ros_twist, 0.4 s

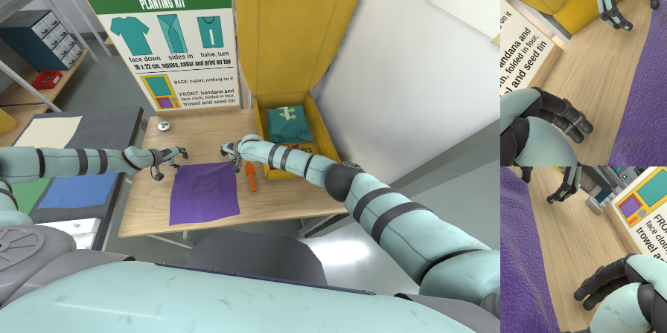R 492 153 797, 8 13 -99, 55 82 15, 35, tips 13 16 105, 18 64 106, 3 63 105. L 450 351 797, 14 -7 -99, -89 43 -16, 36, tips 13 -16 104, 18 -64 105, 3 -64 105. Base. Head 7 55. Camera 98 10 1412, 50 6 -86, 12 -99 -1

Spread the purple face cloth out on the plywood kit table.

right_twist: {linear: {x: -0.001, y: 0.000, z: 0.016}, angular: {x: -0.01, y: 0.01, z: 0.00}}
right_gripper: {position: 0.037}
right_thumb: {thumb_x: -0.002, thumb_y: -0.003, thumb_z: -0.002}
right_index: {index_x: 0.000, index_y: 0.000, index_z: 0.000}
right_middle: {middle_x: 0.000, middle_y: 0.000, middle_z: 0.000}
left_twist: {linear: {x: 0.001, y: 0.000, z: 0.015}, angular: {x: 0.00, y: 0.01, z: 0.00}}
left_gripper: {position: 0.036}
left_thumb: {thumb_x: 0.000, thumb_y: 0.000, thumb_z: 0.000}
left_index: {index_x: 0.000, index_y: 0.000, index_z: 0.000}
left_middle: {middle_x: 0.000, middle_y: 0.000, middle_z: 0.000}
cmd_vel: {linear: {x: 0.000, y: 0.000}, angular: {z: 0.000}}
head: {pan: 0.00, tilt: 0.00}
